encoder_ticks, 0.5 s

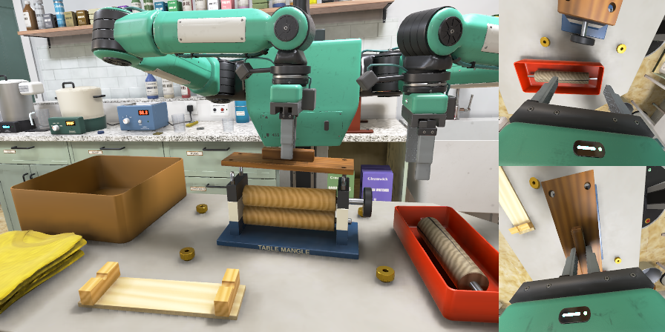R joints 108 19 -96 102 -75 89 -3, 525 -11 177, 2 -5 -100, -99 11 -3, 17. L joints 95 47 -84 111 -83 98 148, 538 209 157, 0 0 -100, -99 10 0, 91. Torso joints 607. Base. Camera 1138 32 334, -94 -18 -29, -17 98 -5
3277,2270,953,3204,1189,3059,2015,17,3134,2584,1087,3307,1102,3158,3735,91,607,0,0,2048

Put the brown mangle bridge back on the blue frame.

3263,2267,944,3208,1174,3046,2021,7,3134,2584,1088,3307,1102,3158,3736,91,607,0,0,2048
